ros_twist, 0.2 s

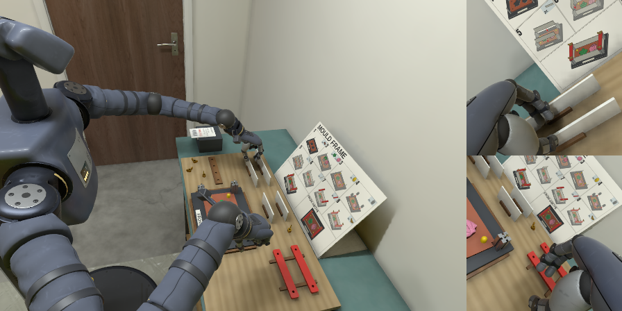R 529 -228 180, 1 1 -100, 90 44 1, 33, tips 15 23 125, 24 71 126, 6 71 126, -10 41 66, -22 39 59. L 684 223 96, 7 0 -100, -100 1 -7, 20, tips 15 -30 125, 24 -64 125, 6 -64 125, -10 -40 66, -22 -39 60. Base. Camera 328 -667 847, 23 75 -62, 97 -24 7

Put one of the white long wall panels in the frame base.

right_twist: {linear: {x: -0.032, y: -0.210, z: 0.014}, angular: {x: -0.01, y: 0.01, z: -0.71}}
right_gripper: {position: 0.033}
right_thumb: {thumb_x: 0.000, thumb_y: 0.000, thumb_z: 0.000}
right_index: {index_x: 0.000, index_y: 0.000, index_z: 0.000}
right_middle: {middle_x: 0.000, middle_y: 0.000, middle_z: 0.000}
right_ring: {ring_x: 0.000, ring_y: 0.000, ring_z: 0.000}
right_little: {little_x: 0.000, little_y: 0.000, little_z: 0.000}
left_twist: {linear: {x: 0.000, y: 0.000, z: 0.000}, angular: {x: 0.00, y: 0.00, z: 0.00}}
left_gripper: {position: 0.020}
left_thumb: {thumb_x: 0.000, thumb_y: 0.000, thumb_z: 0.000}
left_index: {index_x: 0.000, index_y: 0.000, index_z: 0.000}
left_middle: {middle_x: 0.000, middle_y: 0.000, middle_z: 0.000}
left_ring: {ring_x: 0.000, ring_y: 0.000, ring_z: 0.000}
left_little: {little_x: 0.000, little_y: 0.000, little_z: 0.000}
cmd_vel: {linear: {x: 0.000, y: 0.000}, angular: {z: 0.00}}
